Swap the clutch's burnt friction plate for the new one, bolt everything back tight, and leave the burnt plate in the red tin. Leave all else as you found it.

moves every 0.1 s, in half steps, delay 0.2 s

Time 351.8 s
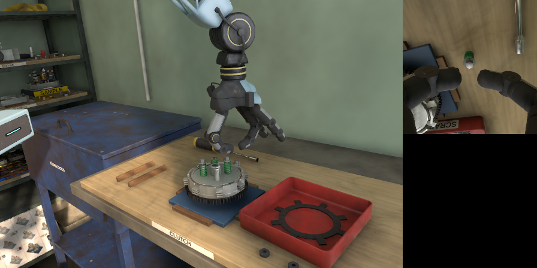C519 R515575432500600500585500552017t500478658i530618663m500519660r470624657e430432406

R500502500i500503497
R501512498500502500500
R501522498500504500500
R501528498
R499526498
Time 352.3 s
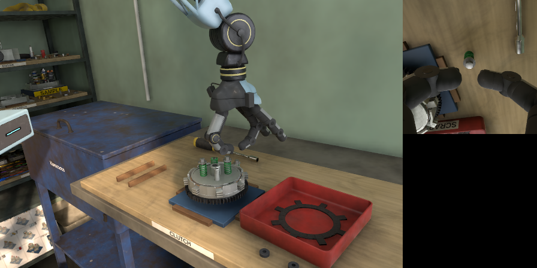C519 R516576432500600500586500552017t500478658i530624657m500519660r470625657e431433406

R499520498
R500514500
R500508500
hold
hold
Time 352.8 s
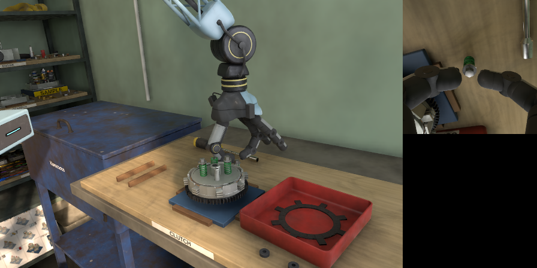C519 R516582431500600500586500551017t500478658i530625657m500519660r470625657e433435406

Rt500503500m500497500
Rt500505500m500495500
hold
Rt500504500m500495500
Rt500504500m500495500
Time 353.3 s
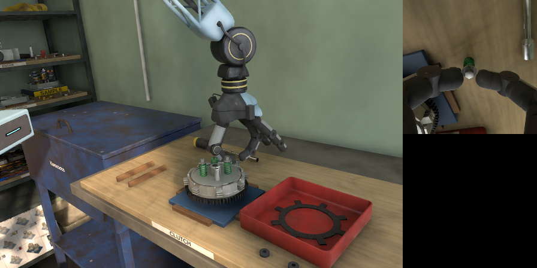C519 R516582431500600500586500551010t500482658i530625657m500515660r470625657e433435406

Rm500495500
Rt500504500m500495500
Rt500500499m500499500
Rt500501499i500497503m500497498r500497503
Rt500502498i500493506m500496497r500493506
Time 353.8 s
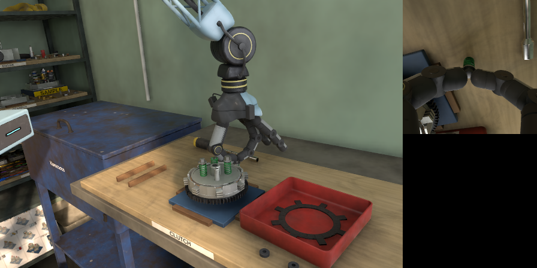C519 R516582431500600500586500551003t500485658i530625657m500511661r470625657e433435406

Rt500503498m500495497r500493506
Ri500492506r500492506
Ri500492506r500492506
Ri500492506r500492506
Ri500492505r500492505
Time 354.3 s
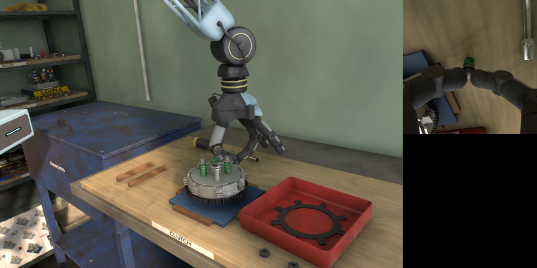C519 R516582431500600500586500551003t500485658i530615665m500511660r470615665e433435406

R500496500i500493505r500493505
R500490500
R500480500i500495503r500495503
R500470500i500499500r500499501
R496458493500504500500
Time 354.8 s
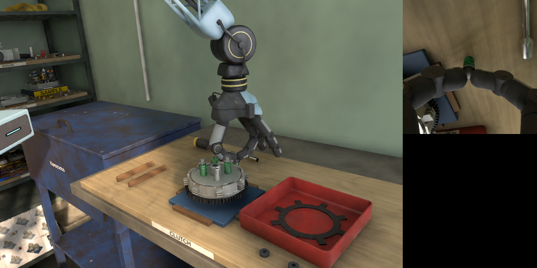C519 R516580431500600500586500551003t500485658i530606672m500511660r470606672e433435406

R491448482500510500500i500499500r500500499
R478440461500520500500i500496502r500503498
R464436440500532500500
R452440422500542500500i500497502r500498501
R450446415500546500500i500498501r500499500
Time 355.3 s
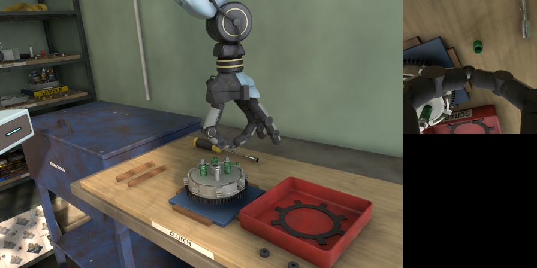C519 R512567424500600499592500538003t500485658i530602673m500511660r470608670e423425404

R457468425501542502500
R467500445501530502500r500498501
R482518468501518502500r500496502
R492514486
Rr500496502
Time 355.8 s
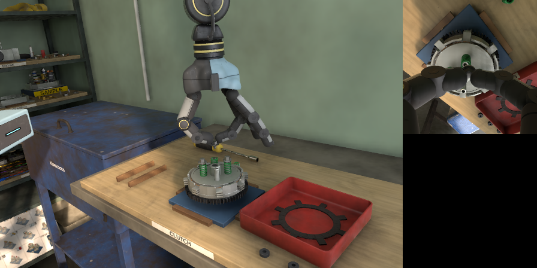C519 R502561408500600500600500508003t500485658i530600674m500511660r470604672e413418400

hold
hold
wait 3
R500506500
R500512500
R500514500
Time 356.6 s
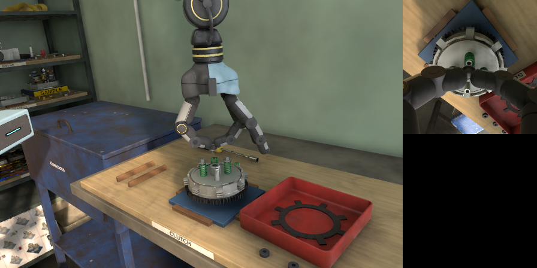C519 R502562407500600500600500508003t500485658i530600674m500511660r470601674e413418400

R500510500
R500506500
R500506500
R500508500
R500508500
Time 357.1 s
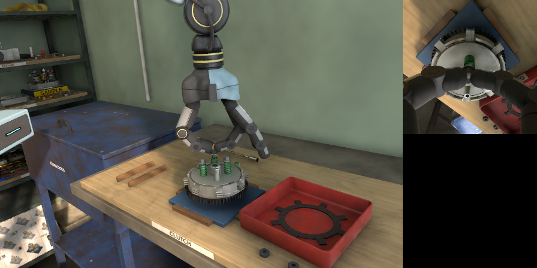C519 R502565407500600500600500508003t500485658i530600674m500511660r470601674e415419400

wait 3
Rt500502499m500496499
Rt500501500m500499500
Rt500499500m500501500
hold
Rt500498500m500502500
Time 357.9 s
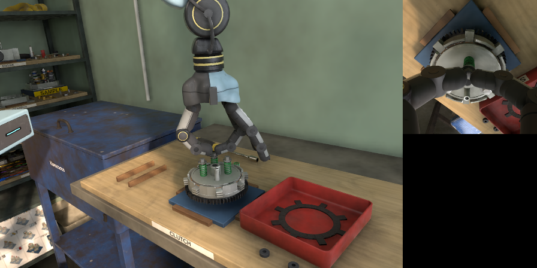C519 R502566407500600500600500508004t500484658i530600674m500511660r470601674e416420400

Rt500496500i500511494m500505500r500511494
Rt500495500i500516490m500507500r500516490
Ri500516489r500516489
Rt500498500i500514489r500512491
Ri500510492r500509492
Ri500507495r500506495
Ri500504497
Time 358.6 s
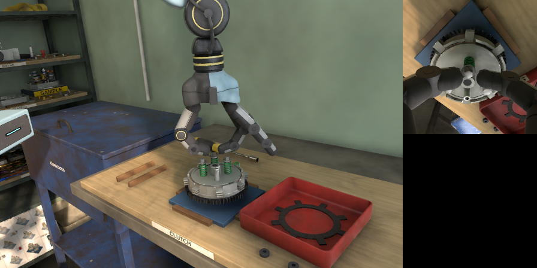C519 R502566407500600500600500508015t500479658i530621660m500518660r470621661e415420400

Rr500502498
Rr500501499
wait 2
R500496500
R500490500t500499500m500502500
R500484500t500495500m500505500
R501480502500502500500
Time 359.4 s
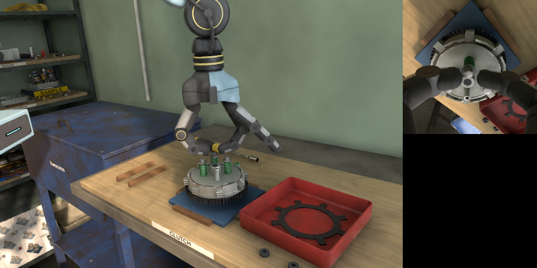C519 R502565407500600500600500508016t500479658i530625657m500519660r470625657e415420400

R511478516500508500500
R521482536500518500500
R534512559500530500500
R543544575500540500500
R548566580500542500500
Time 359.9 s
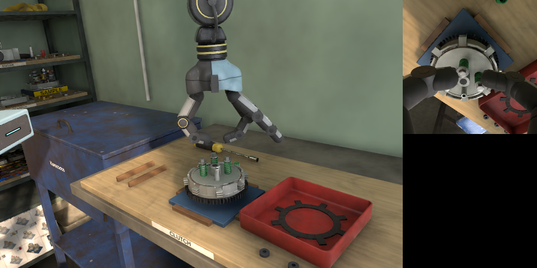C519 R505562414500600500600500495025t500474658i530625657m500523660r470625657e416420404

R545568576499540498500
R533560557499530498500
R521550537499520498500
R509528516
hold
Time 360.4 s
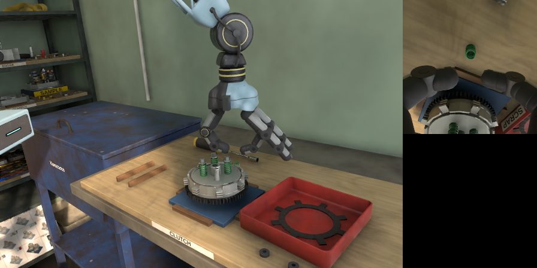C519 R515578430499600500594501465025t500474658i530625657m500523660r470625657e430432417

hold
R499500498
hold
hold
hold
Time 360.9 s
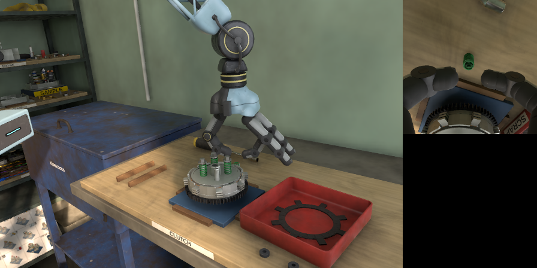C519 R516579431500600500593500464025t500474658i530625657m500523660r470625657e430433417

R499502502
R499508502
R499522502
R500534500
R500534500
R500526500500502500500
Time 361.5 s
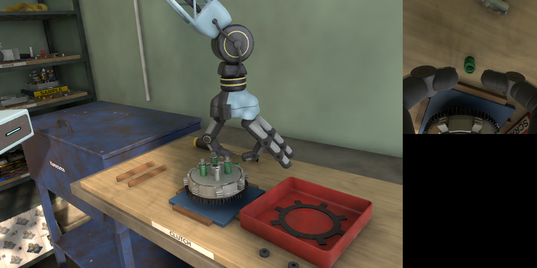C519 R515583432500600500593500464025t500474658i530625657m500523660r470625657e432435418

R500520500
R500516500500500500500
R499508498
hold
hold
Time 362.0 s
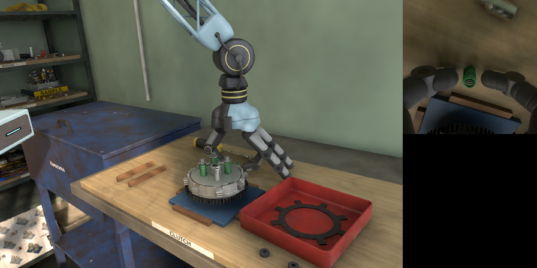C519 R515588432500600500593500464025t500474658i530625657m500523660r470625657e435437418

Rt500504500m500498500
R500500500t500507500m500495500
Rm500495500
Rm500495500
Rt500503500m500495500
Rt500499500m500498500
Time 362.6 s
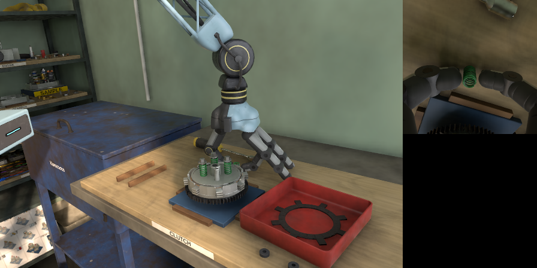C519 R515588431500600500593500464016t500480658i530625657m500519660r470625657e435437418

Rt500499499i500498502m500498499r500498502
Ri500495504m500498498r500494505
Rt500502498i500494505m500497498r500493506
Ri500495504r500492506
Rt500502499i500493505r500492506
Rt500502500r500493505
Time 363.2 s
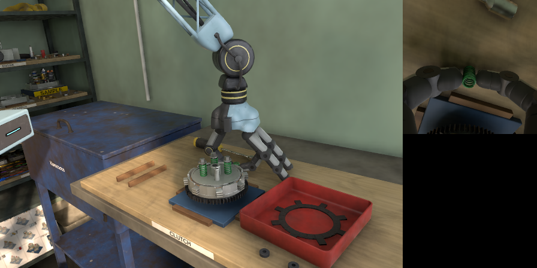C519 R515588431500600500593500464013t500480657i530620661m500516660r470619662e435437418

Ri500494504
Ri500496503
R500496500
R500490500
R500484500
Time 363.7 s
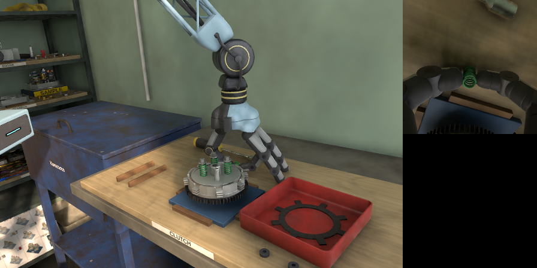C519 R515588431500600500593500464013t500480658i530612667m500516660r470612667e434437418

R500480500
R498470494500498500500
R494458485500496500500e479476479
R488442466500488500500
R482432447500482500500
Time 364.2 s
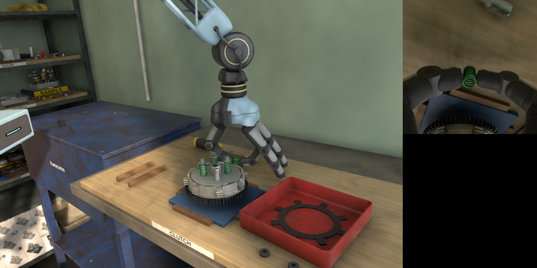C519 R515582431500600500594500465013t500480658i530611668m500516660r470611667e431433416

R477426436501478502500
R473428431501476502500
R473440422501474502500
R471454415501472502500
R470476411501470502500
